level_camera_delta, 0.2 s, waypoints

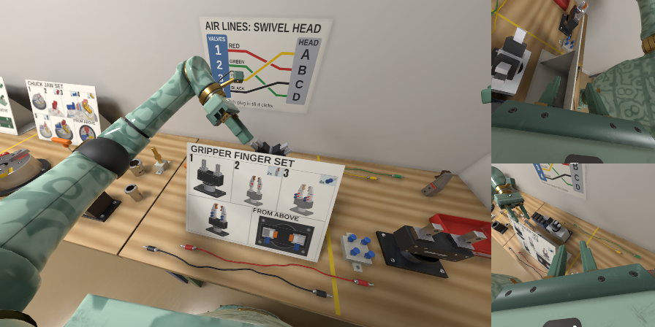R 380 99 249, -41 65 65, 85 0 53, 26. L 2 263 356, 64 58 -51, -21 -50 -84, 48. Base. Camera 1433, 0 71 70, 100 0 0

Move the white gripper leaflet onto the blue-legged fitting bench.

R499500501500500500500 L521519482500499500500 B500500500
